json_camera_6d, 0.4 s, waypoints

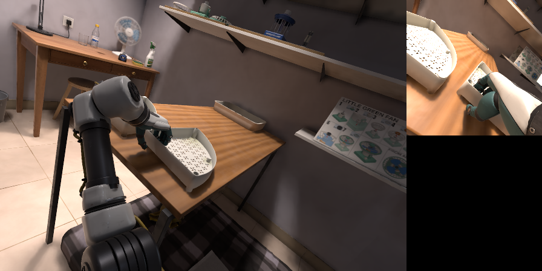R -166 22 585, -21 77 60, 58 -40 71, 26, tips 15 26 124, 21 66 125, 4 67 125, -13 66 122, -28 69 109. Base. Head -49 1. Camera 1073, 38 -86 -35
{"arm": {"position": [-0.166, 0.022, 0.585], "rotation": [-0.789, -0.494, 0.366, 0.579, -0.399, 0.711], "gripper": 0.026, "thumb": [0.015, 0.026, 0.124], "index": [0.021, 0.066, 0.125], "middle": [0.004, 0.067, 0.125], "ring": [-0.013, 0.066, 0.122], "little": [-0.028, 0.069, 0.109]}, "base": [0.000, 0.000, 0.000], "head": [-0.848, 0.017]}

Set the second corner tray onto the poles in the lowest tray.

{"arm": {"position": [-0.166, 0.022, 0.585], "rotation": [-0.789, -0.494, 0.366, 0.580, -0.399, 0.711], "gripper": 0.012, "thumb": [0.015, 0.032, 0.124], "index": [0.021, 0.058, 0.125], "middle": [0.004, 0.059, 0.125], "ring": [-0.013, 0.056, 0.122], "little": [-0.028, 0.061, 0.109]}, "base": [0.000, 0.000, 0.000], "head": [-0.848, 0.018]}
